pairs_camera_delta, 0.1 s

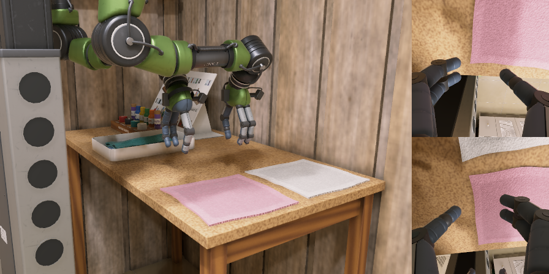R 83 -2 1084, 0 98 22, 52 19 -83, 55, tips 0 -37 145, 12 35 147, -12 35 147. L -70 18 993, -2 97 24, 52 21 -83, 55, tips 0 37 145, 12 -35 146, -12 -35 146. Base. Camera 1167, 1 -97 -22

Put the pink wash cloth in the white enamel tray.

R: position x=-2 y=-1 z=+2 rotation rx=-0.2 ry=+0.0 rz=-0.1 grip=+1 thumb thumb_x=+0 thumb_y=+0 thumb_z=+0 index index_x=+0 index_y=+0 index_z=+0 middle middle_x=+0 middle_y=+0 middle_z=+0 | L: position x=-3 y=-1 z=+2 rotation rx=-0.2 ry=+0.0 rz=-0.1 grip=+1 thumb thumb_x=+0 thumb_y=+0 thumb_z=+0 index index_x=+0 index_y=+0 index_z=+0 middle middle_x=+0 middle_y=+0 middle_z=+0 | base forward=-3 left=-14 turn_left=-0.3
